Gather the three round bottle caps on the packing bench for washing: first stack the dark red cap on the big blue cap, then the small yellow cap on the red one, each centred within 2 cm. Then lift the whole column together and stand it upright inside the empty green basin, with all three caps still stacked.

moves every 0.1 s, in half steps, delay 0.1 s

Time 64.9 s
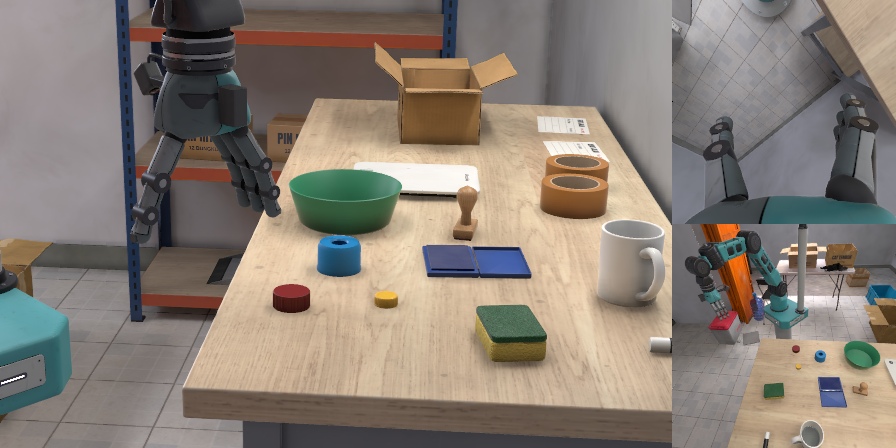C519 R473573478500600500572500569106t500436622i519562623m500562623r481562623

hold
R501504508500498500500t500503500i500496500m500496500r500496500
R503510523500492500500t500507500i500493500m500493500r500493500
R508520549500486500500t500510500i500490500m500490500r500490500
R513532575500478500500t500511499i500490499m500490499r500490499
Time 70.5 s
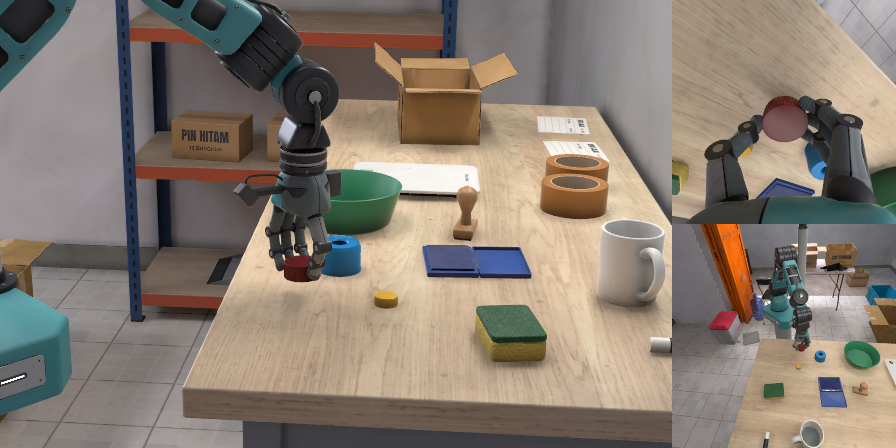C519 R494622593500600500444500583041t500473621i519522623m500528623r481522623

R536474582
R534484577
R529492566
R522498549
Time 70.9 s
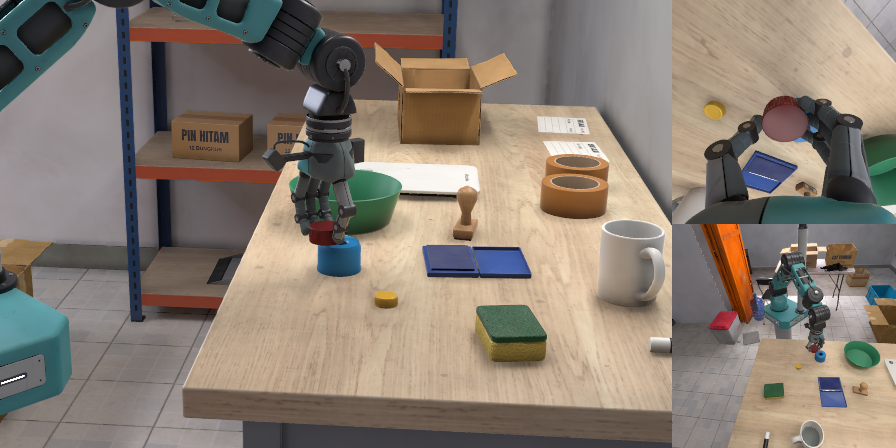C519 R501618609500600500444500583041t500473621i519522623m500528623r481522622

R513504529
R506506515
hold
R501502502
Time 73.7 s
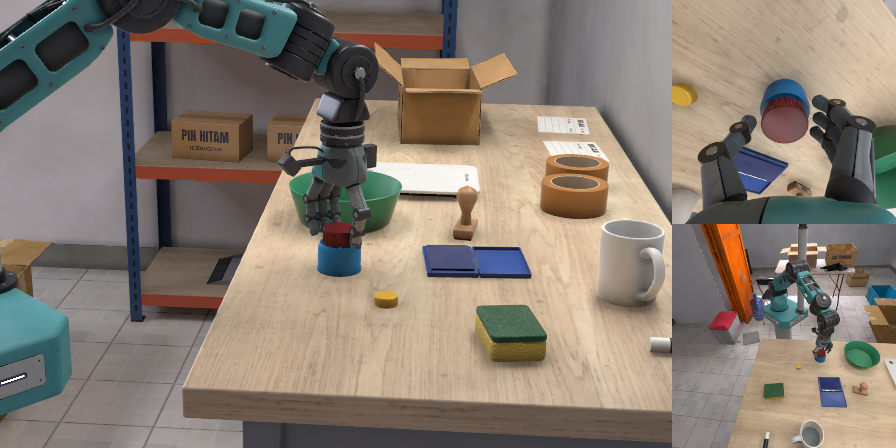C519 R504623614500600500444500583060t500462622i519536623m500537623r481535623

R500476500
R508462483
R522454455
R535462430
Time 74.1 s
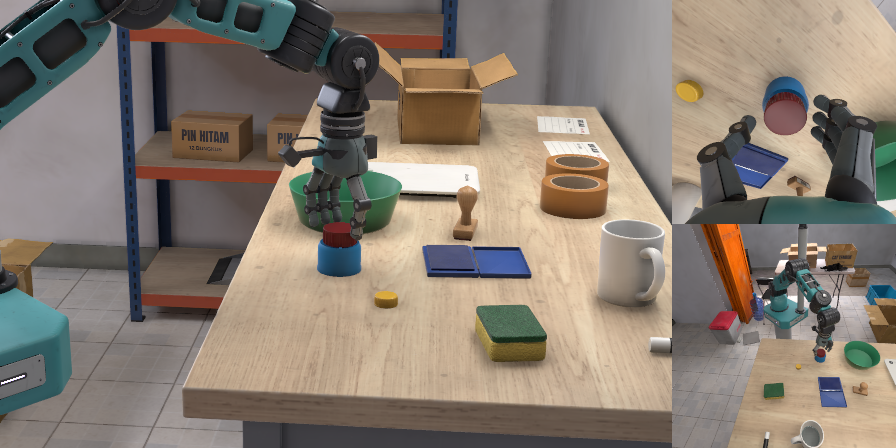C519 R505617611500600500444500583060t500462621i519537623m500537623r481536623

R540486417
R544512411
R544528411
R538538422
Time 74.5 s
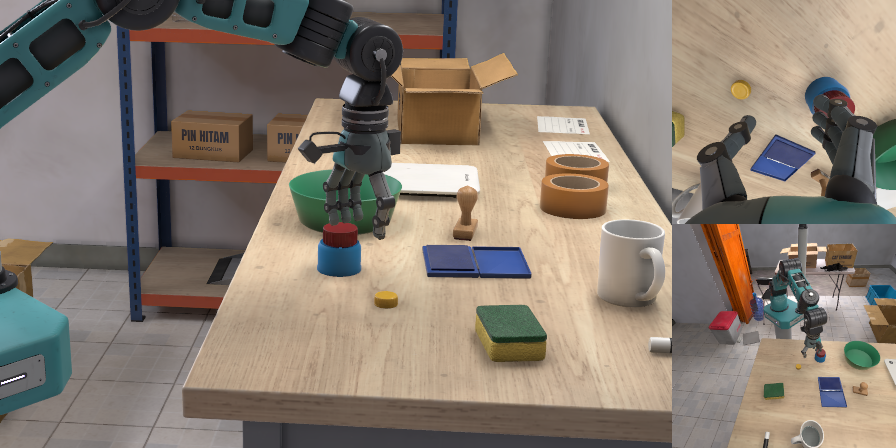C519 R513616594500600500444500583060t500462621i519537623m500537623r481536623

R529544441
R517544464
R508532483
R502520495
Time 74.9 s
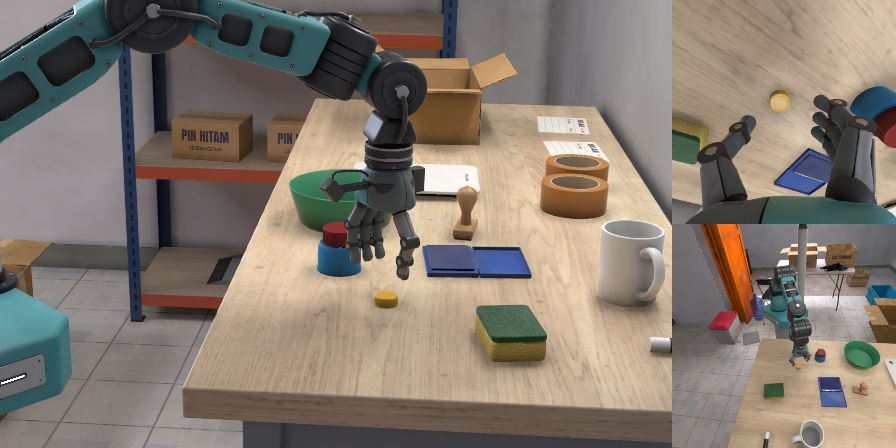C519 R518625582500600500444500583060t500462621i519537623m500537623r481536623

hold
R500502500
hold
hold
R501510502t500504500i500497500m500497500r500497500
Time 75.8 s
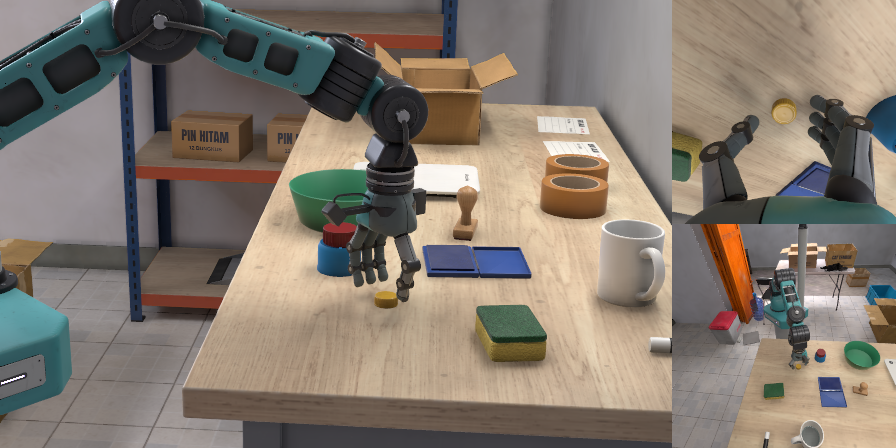C519 R518631582500600500444500583051t500467621i519532623m500532623r481532623

R500514500t500506500i500497500m500497500r500497500
Rt500502500
Rt500505500i500497500m500497500r500497500
Rt500500501i500499500r500499500
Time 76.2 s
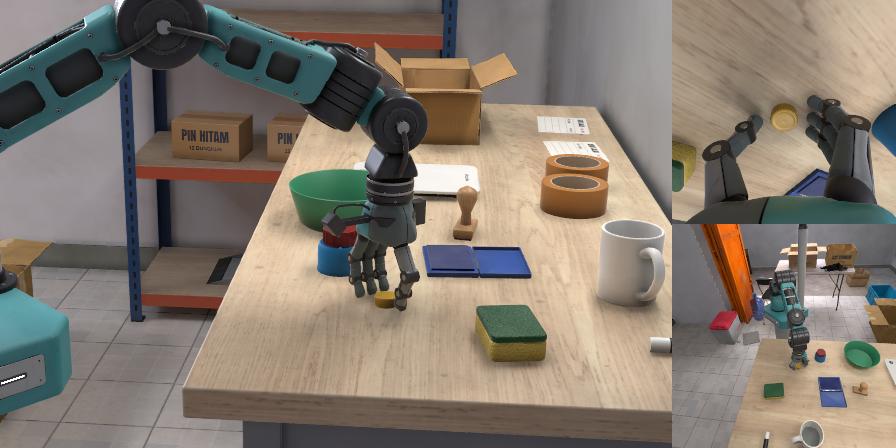C519 R518633582500600500444500583043t500470622i519529623m500529623r481528623

Rt500499500m500499500
Rt500501500i500498500m500498500r500498500
Rt500505500i500495500m500495500r500494500
Rt500509500i500491500m500492500r500491500
Rt500511500i500489500m500489500
Rt500505500i500495500m500494500r500494500
Rt500505500i500495500m500495500r500495500
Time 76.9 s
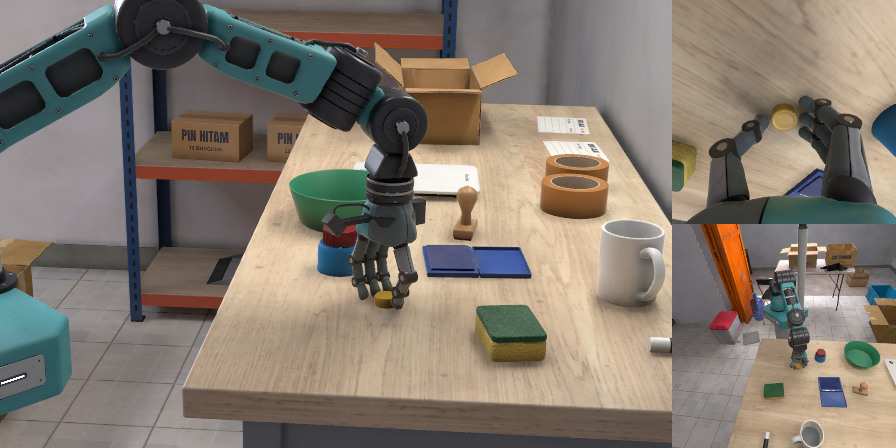C519 R518633582500600500444500583028t500478622i519520623m500521624r481520623

Rt500503499i500499499m500498499r500498499
Rt500507498i500497499m500496499r500497499
R500498500t500510497i500497499m500494498r500497499
R499486503t500509497i500497499r500497499
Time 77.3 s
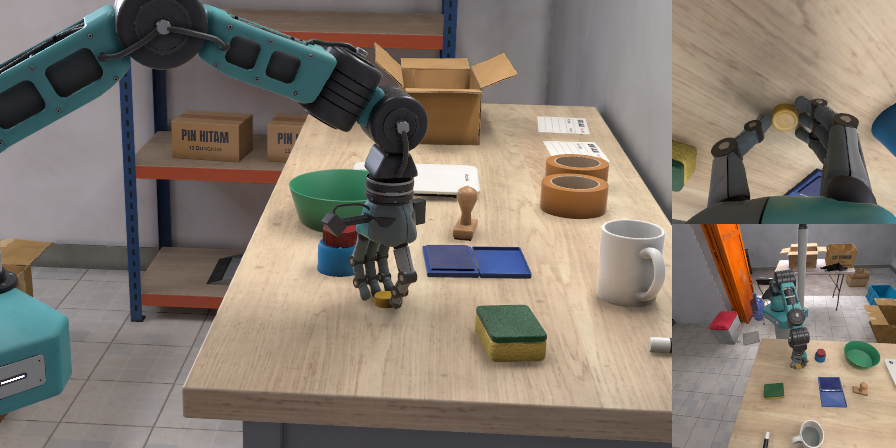C519 R518632582500600500444500583026t500481621i519517622m500522624r481517623

R496470511t500509497i500496499m500490497r500496499
R487452530m500489497
R476442550
R467442565m500488497
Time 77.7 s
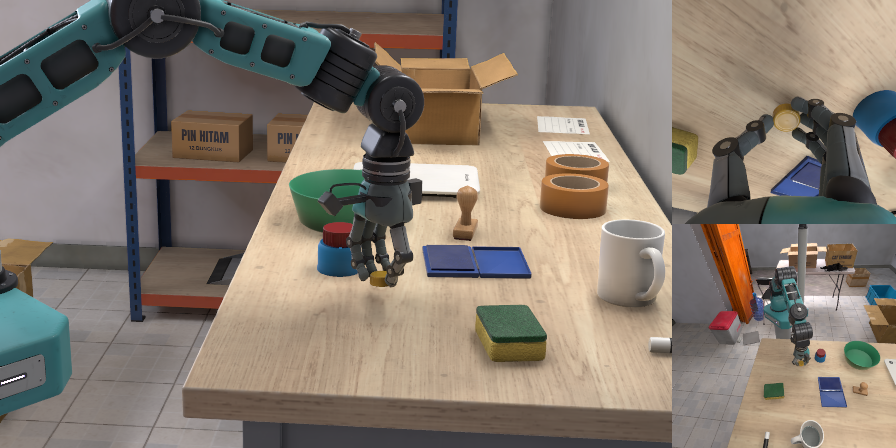C519 R515622590500600500444500583026t500482621i519514622m500522624r481514622

R463450571i500499500r500499500
R461460576
R462468578
R465478570
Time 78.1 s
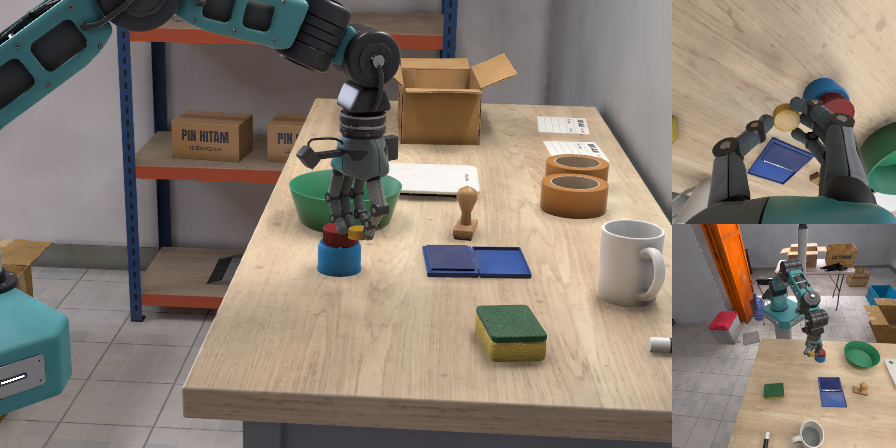C519 R508615604500600500444500583026t500482621i519513622m500522624r481513622

R471488559
R480498539
R490506522
hold
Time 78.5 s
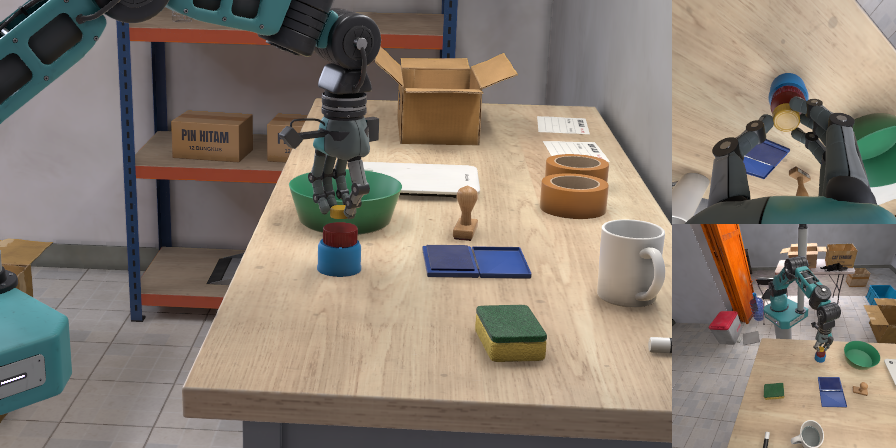C519 R504614613500600500444500583026t500482621i519513622m500522624r481513622

hold
R500500500
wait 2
R502506499
R504512500
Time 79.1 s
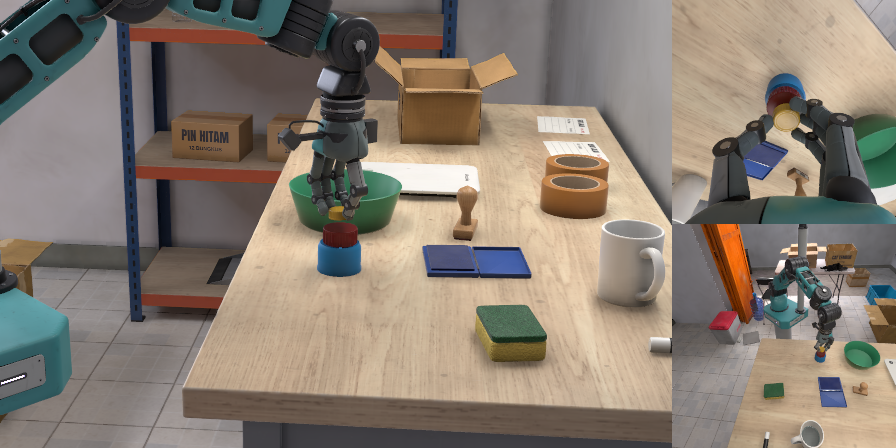C519 R504615613500600500444500583026t500482621i519513622m500522624r481513622

R503516501
R501516502
R500512500
R500508500
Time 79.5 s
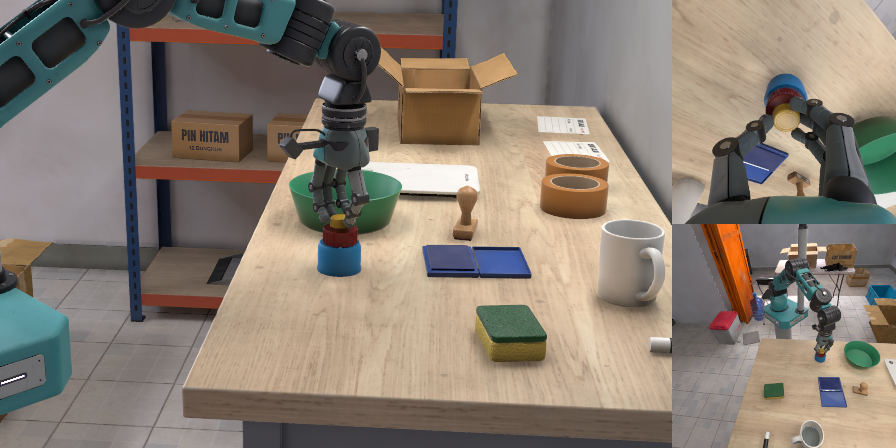C519 R504618613500600500444500583026t500482621i519513622m500522624r481513622

hold
R500502500
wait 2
Rt500504499m500494499
R500500500t500499500m500499500
Ri500501500m500501500r500501500
Rt500499500
R500500500t500499500i500502500m500501500r500502500
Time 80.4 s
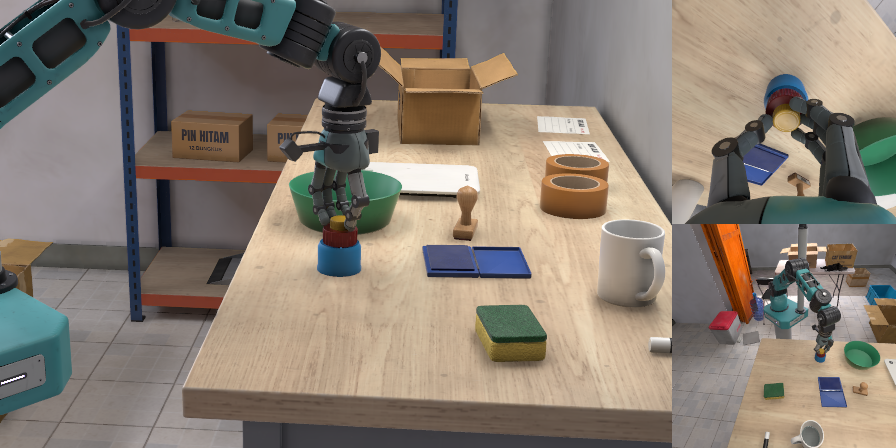C519 R504618613500600500444500583030t500480621i519514622m500524624r481514622

Rt500499500i500502500m500501500r500502500
Rt500495500i500506500m500505500r500506500
Rt500491500i500512501m500507499r500512501
Rt500488500i500515501m500509499r500515501
Rt500487500i500516501m500510499r500516501
Rt500486501i500515501m500511500r500514501
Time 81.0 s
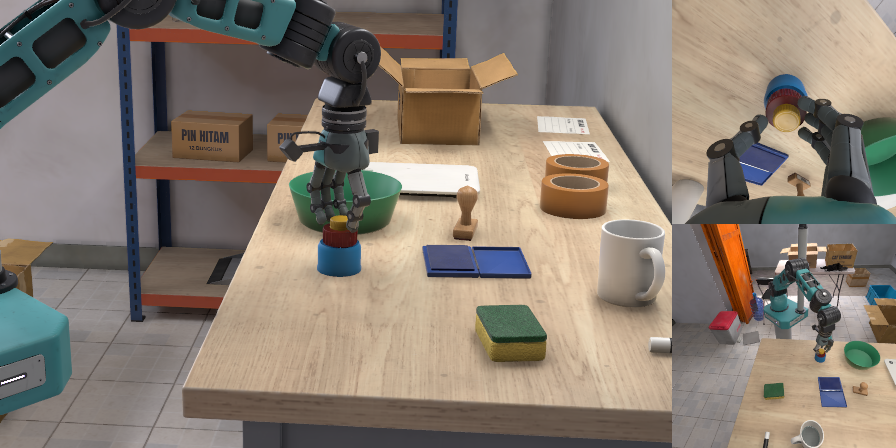C519 R504618613500600500444500583045t500472621i519526623m500531623r481526623

Rt500486500i500514500m500512500r500514500
Rt500486500i500513500m500512500r500513500
Ri500510500r500510500
Rm500504500
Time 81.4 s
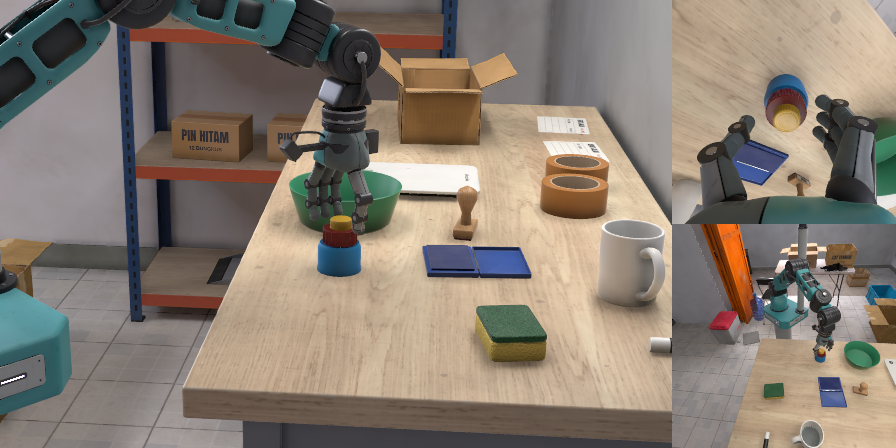C519 R504618613500600500444500583075t500456622i519543623m500546623r481543624

Rm500501500
hold
hold
R498504501501500497500
R496512502504500494500
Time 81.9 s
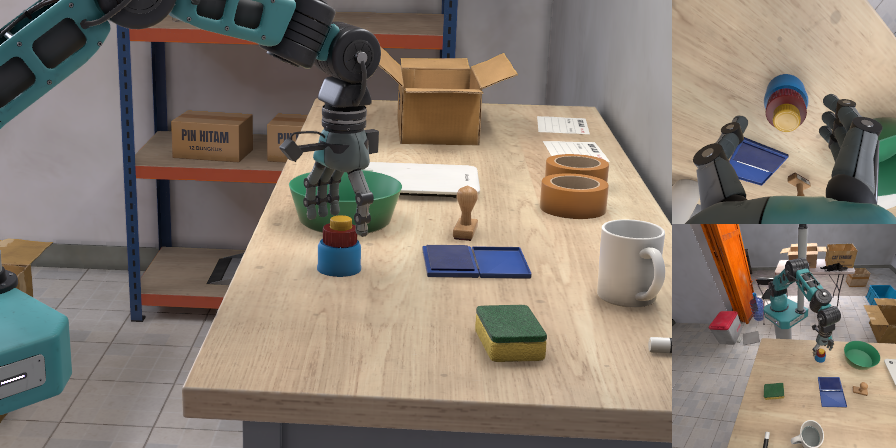C519 R504618613500600500444500583079t500453622i519546623m500547623r481546624

R494526501508500488500
R494542501512500482500
R492546501515500478500
R494540501516500478500
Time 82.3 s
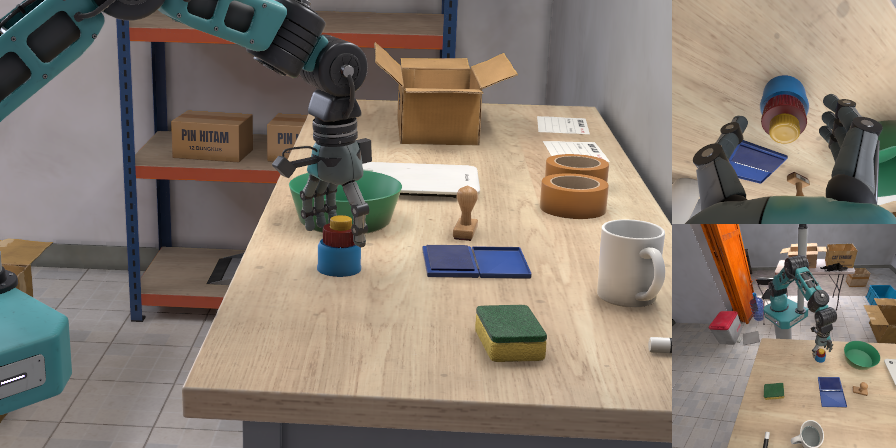C519 R503625614512599508445500583079t500453622i519546623m500547623r481546624

R497530499513500481500
R499518498510500487500
R499510498506500493500
R500504500
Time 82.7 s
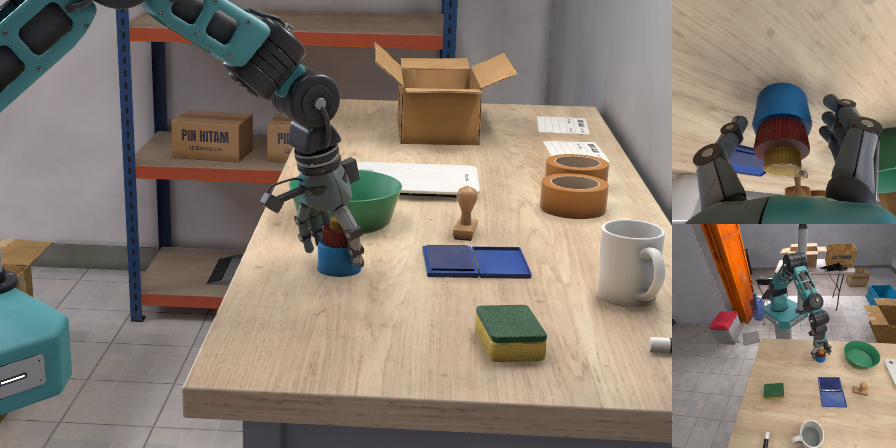C519 R503630614522596515445500583079t500453622i519546623m500547623r481546624

hold
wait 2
Rt500505500i500497500m500497500r500498500
Rt500509500i500494500m500493500r500494500
Rt500512500i500491500m500490500r500491500
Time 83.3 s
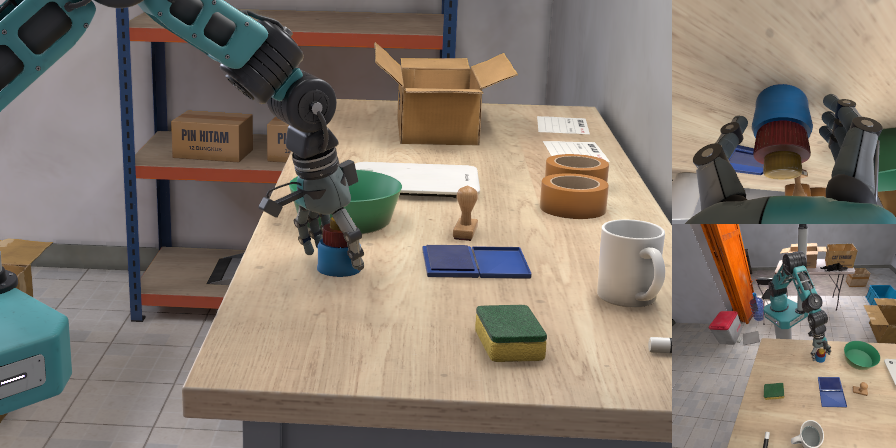C519 R503630614523596515445500583074t500456622i519544623m500544623r481544624

Ri500489500m500489500r500489500
Ri500489500m500488500r500489500
Rt500504500i500488500m500488500r500489500
Rt500496501i500500499m500499500r500500499
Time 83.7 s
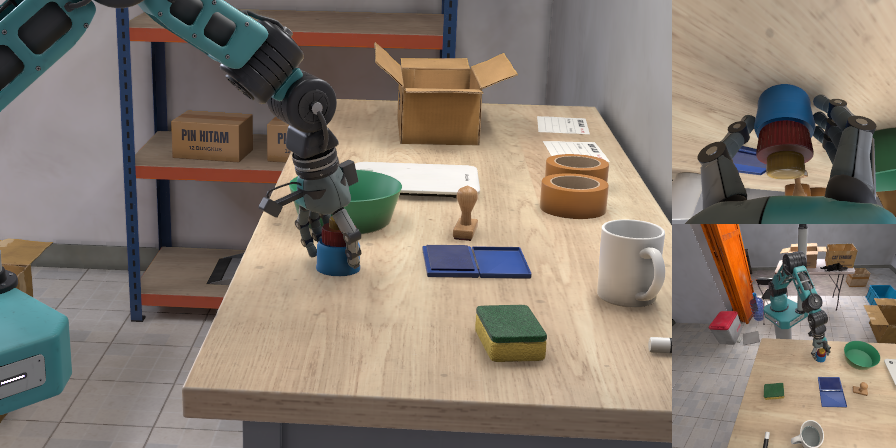C519 R503630614523596515445500583058t500462622i519532623m500535623r481532624

Rt500503500i500500499m500498499r500500499
Rt500511499i500498499m500496499r500498499
Rt500515498i500495499m500494499r500495499
R500494500t500517497i500491499m500488499r500491499
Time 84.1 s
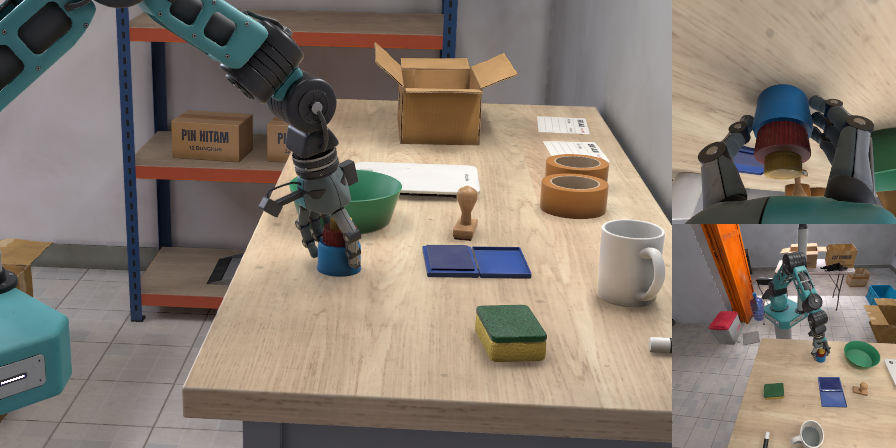C519 R503630614523596515445500583057t500464622i519531623m500536623r481531623

R498482501t500516497i500490499m500486499r500490499
R500462509m500485498r500490499
R501442522
R502434539t500516497
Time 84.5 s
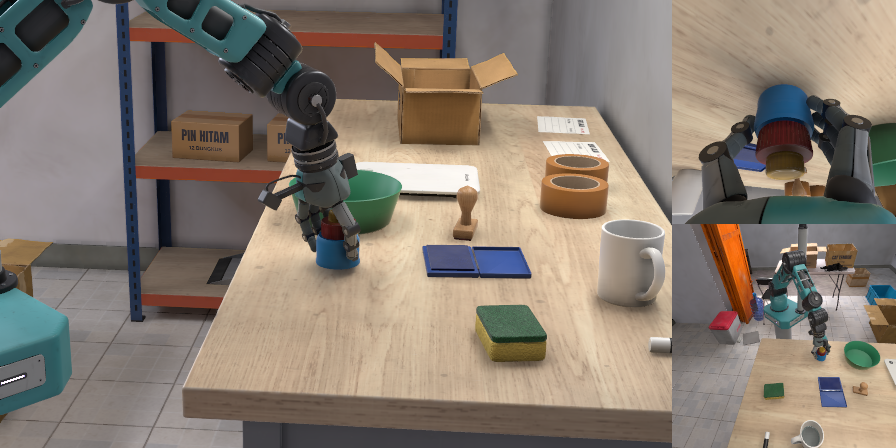C519 R503623616523596515445500583055t500464622i519529623m500534623r481529623

R502436560m500488499
R504448579
R503462592
R503478597
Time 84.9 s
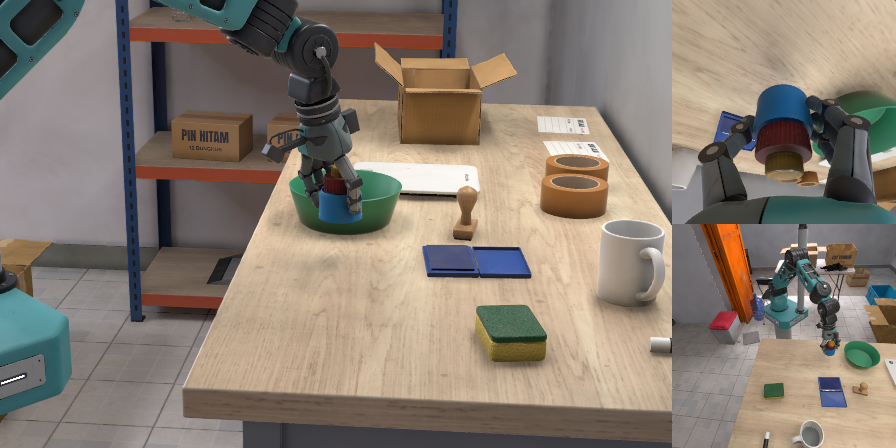C519 R503612629523596515445500583055t500464621i519529623m500534623r481529623

R502488600
R503498601
R505506601
R503510592
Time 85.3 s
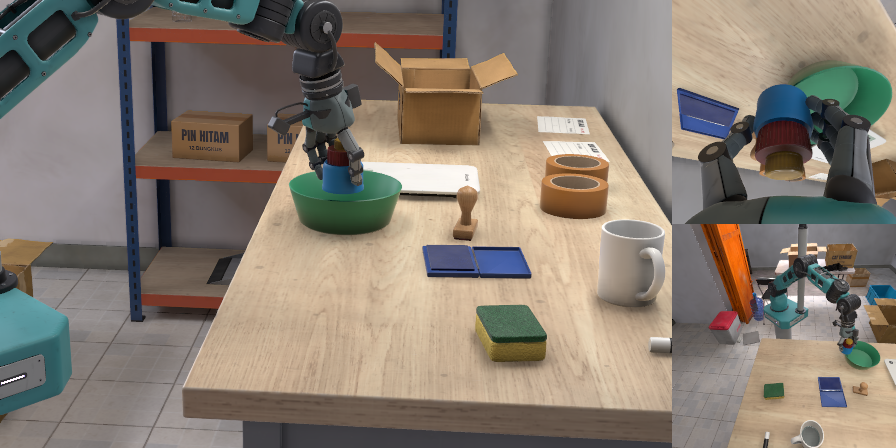C519 R504610652522596515445500583055t500464621i519529623m500534623r481529623

R504512579
R503512557
R503514536
R501508517
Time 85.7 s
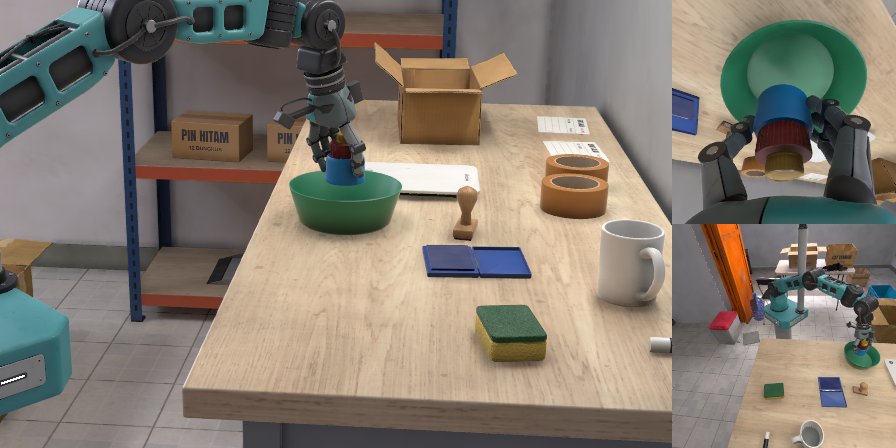C519 R505613664522596515445500583055t500464621i519529623m500534623r481529623

R499504507
hold
hold
hold
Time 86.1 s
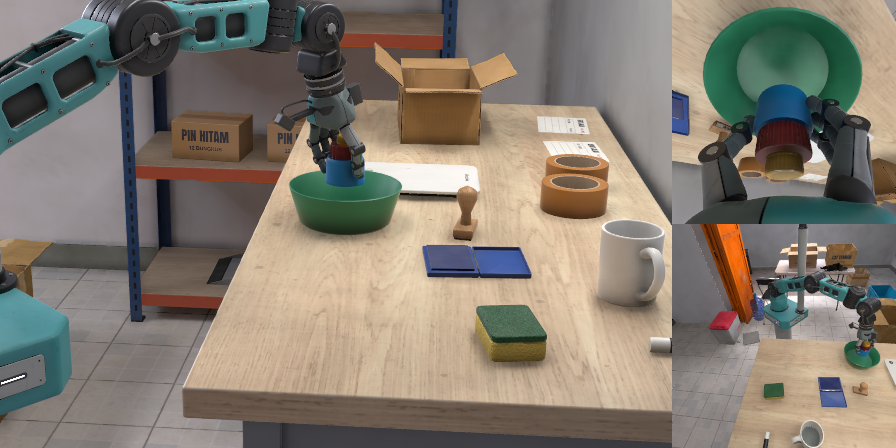C519 R505614666523596515445500583055t500464621i519529623m500534623r481529623

R502508499
R502520499
R500536500
R500546500
R500550500
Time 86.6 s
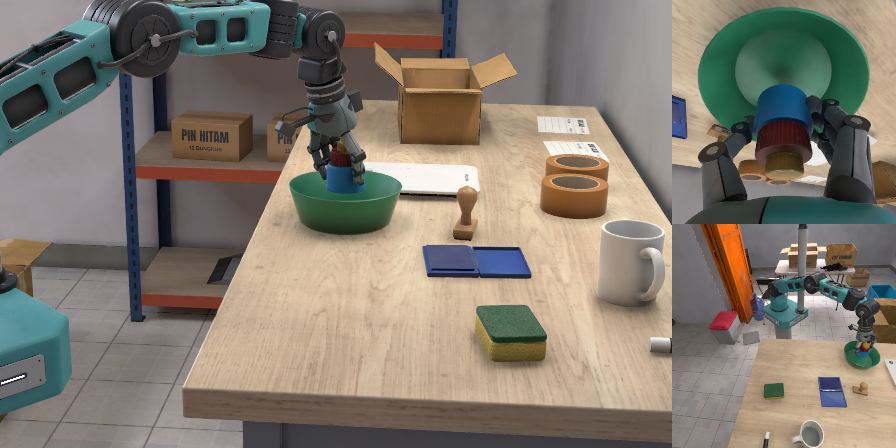C519 R505620666523596515445500583055t500464621i519529623m500534623r481529623

R500546500
R500536500
R500526500
R500518500
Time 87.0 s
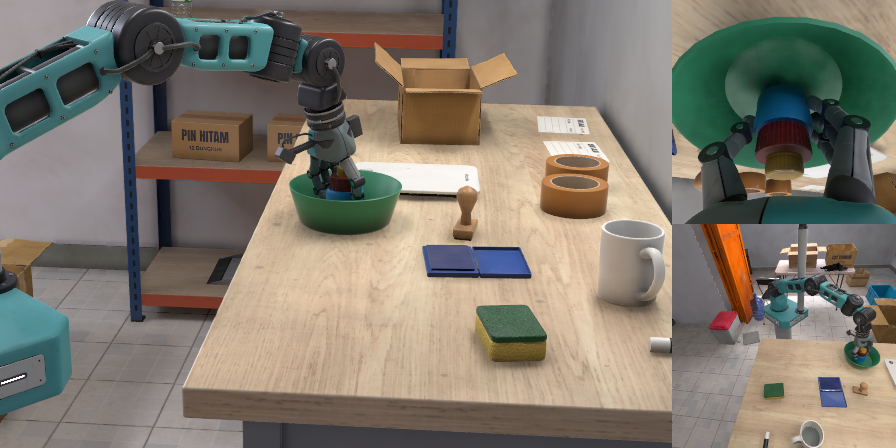C519 R505628666523596515445500583055t500464621i519529623m500534623r481529623

R500512500
hold
hold
Rt500509500i500496500m500494500r500496500
Rt500499500i500499500m500499500r500499500
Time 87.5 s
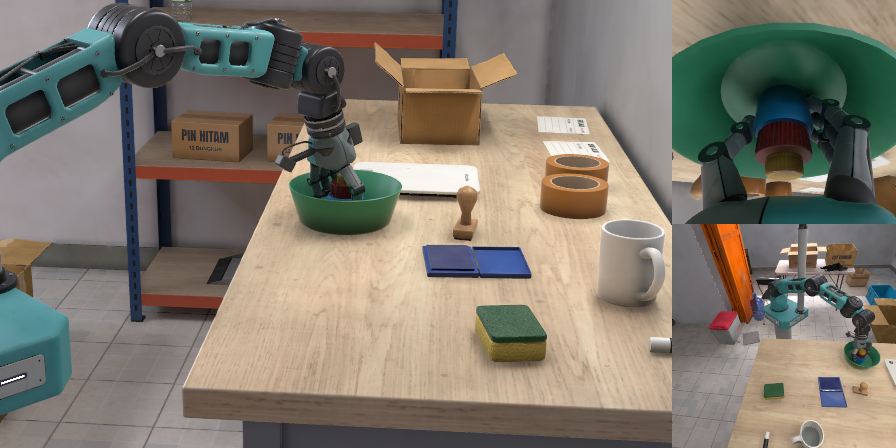C519 R505629666523596516445499583057t500462622i519529623m500534623r481530623

Ri500501500m500501500r500501500
hold
Rt500500499i500501500m500501500r500501500
Rt500499500i500501500m500501500r500501500
Rt500496500i500506500m500505500r500506500
Rt500492501i500514500m500508500r500513500
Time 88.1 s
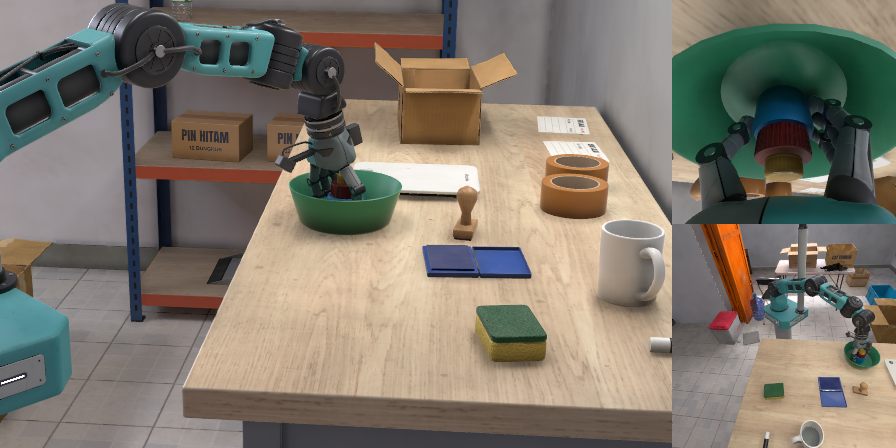C519 R505630666522596515445500583063t500460621i519533623m500538623r481533623

Rt500490500i500514500m500509500r500513500
Rt500494500i500510500m500506500
Rt500498500
hold
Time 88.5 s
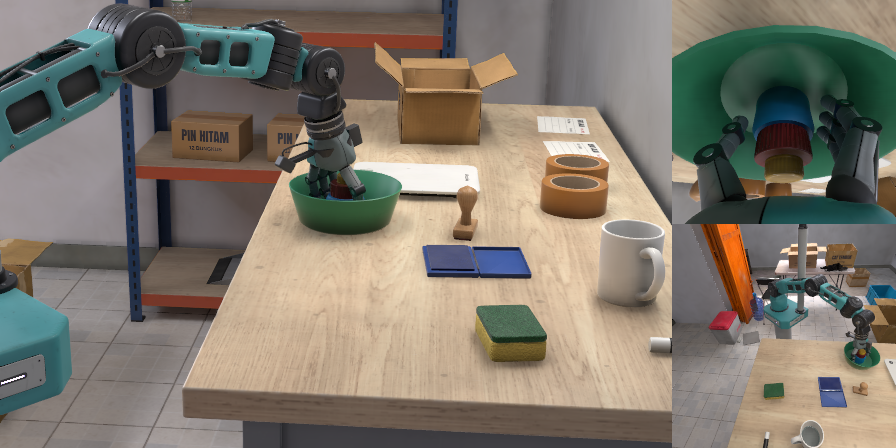C519 R505630666523596515445500583076t500454622i519545623m500545623r481544623

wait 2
R500494500
R500484500
R497466499
R497446499
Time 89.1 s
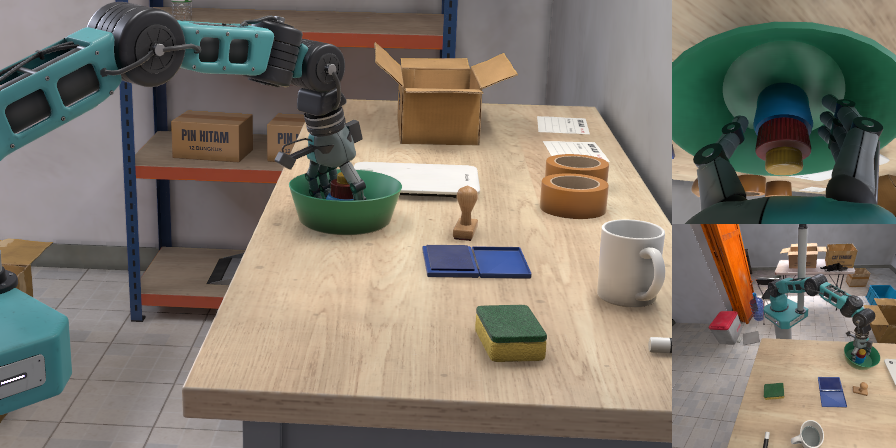C519 R505626666522596515445500583076t500454622i519545623m500545623r481544623

R494428496
R492420491
R486416489
R483416486
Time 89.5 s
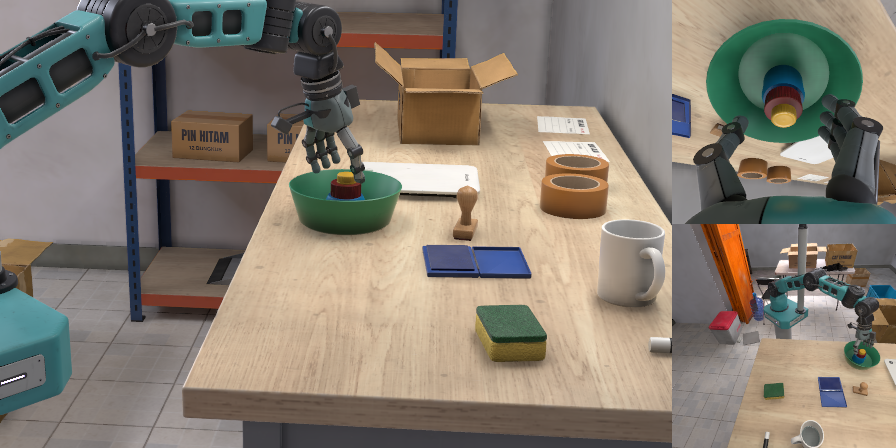C519 R503610664523596516445500583076t500454622i519545623m500545623r481544623

R482422484
R485434485
R489452490
R493468494
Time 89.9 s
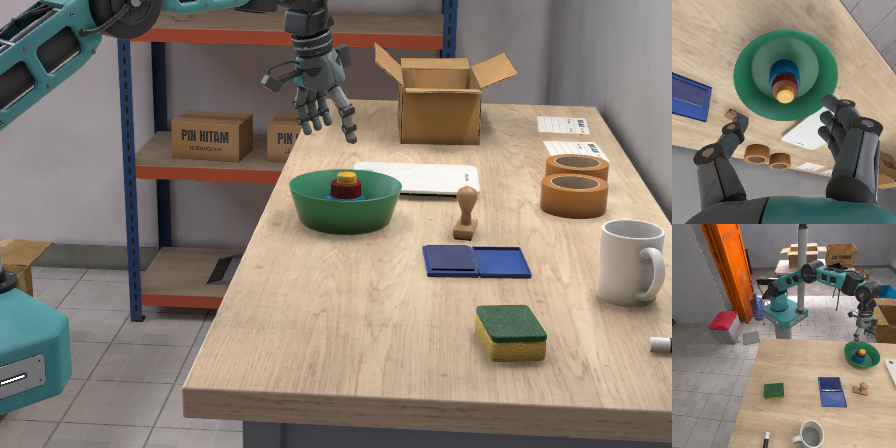C519 R500596661523596516445500583076t500454622i519545623m500545623r481544623

R497482497
hold
hold
hold
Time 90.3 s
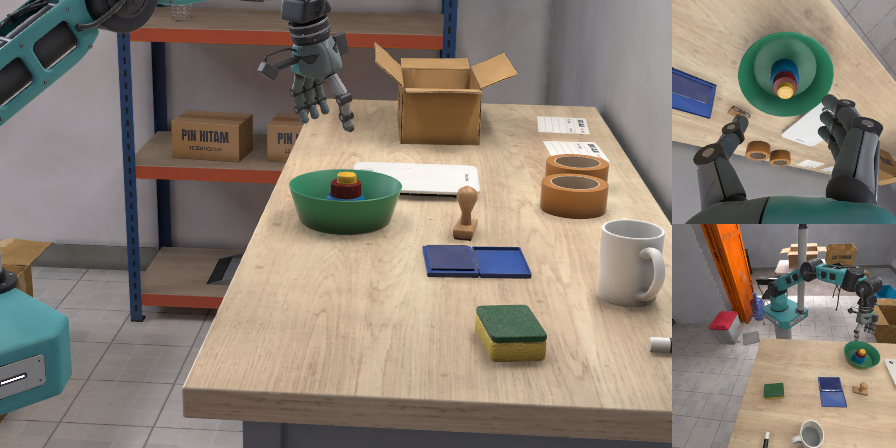C519 R499594661523596515445500583076t500454622i519545623m500545623r481544623

hold
hold
hold
hold
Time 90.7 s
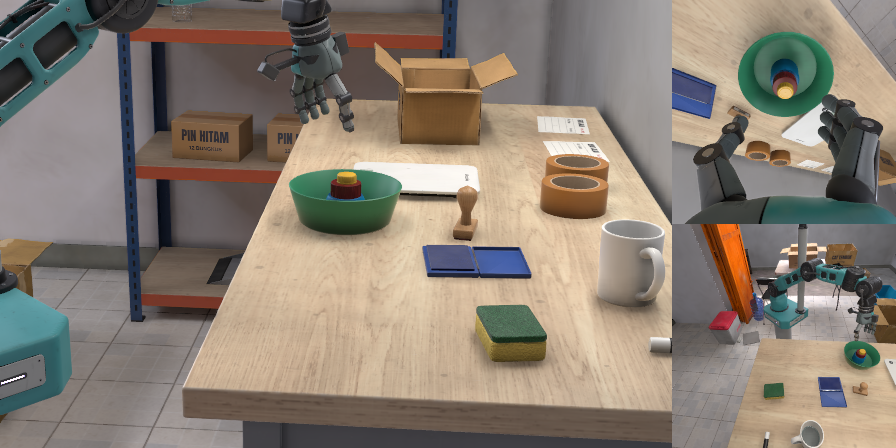C519 R499594661523596515445500583076t500454622i519545623m500545623r481544623

hold
hold
hold
hold
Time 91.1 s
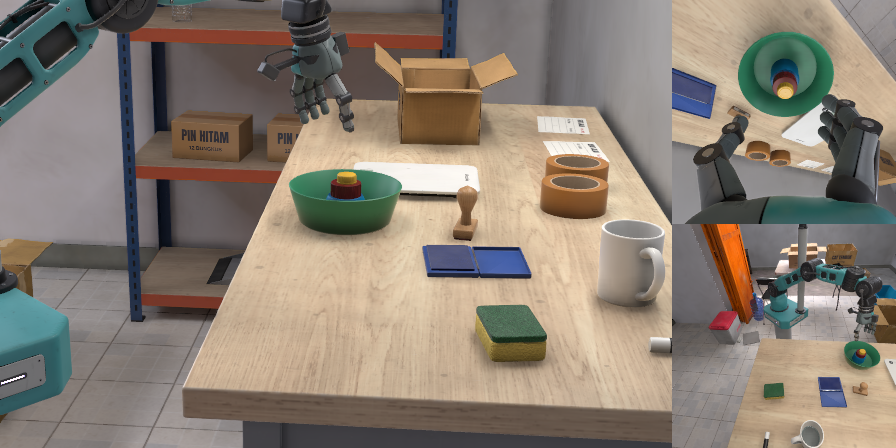C519 R499594661523596515445500583076t500454622i519545623m500545623r481544623

done
